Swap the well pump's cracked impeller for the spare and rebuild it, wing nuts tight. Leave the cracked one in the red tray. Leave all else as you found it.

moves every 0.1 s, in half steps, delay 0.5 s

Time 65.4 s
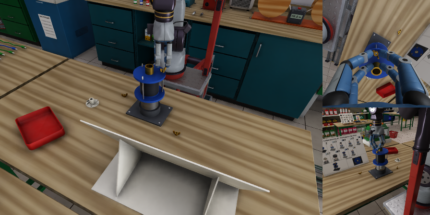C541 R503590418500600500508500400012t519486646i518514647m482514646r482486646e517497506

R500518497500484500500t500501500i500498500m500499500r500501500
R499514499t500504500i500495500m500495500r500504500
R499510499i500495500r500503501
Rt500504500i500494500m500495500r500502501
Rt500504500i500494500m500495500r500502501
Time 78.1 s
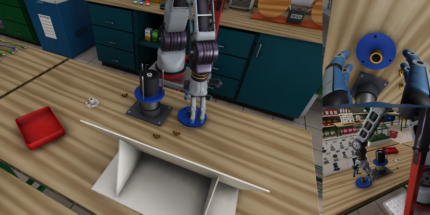C541 R537634408500600499505499400121t519431647i518568647m482569647r482431647e524504470

R410410515500524500500t500506500i500497500m500496500r500504500
R395432517500526500500t500507500i500497500m500496500r500504500
R382454522501526501500t500498500i500497500m500497500r500503500
R375476521501524501500t500503500i500487499m500487499r500513499
R388500519501522501500t500500499i500500499m500499500r500501500
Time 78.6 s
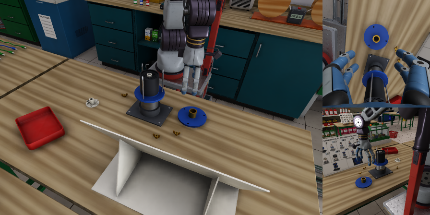C541 R530606410500600500487500401095t519443647i518554647m482554647r482446647e518498492

R421530515500518503500t500505500i500502500m500502500
R458552507500512503500t500503500
R482562502i500501500
R494556500t500502500i500496500m500496500r500504500
R500544500501500501500t500505500i500493500m500493500r500508500
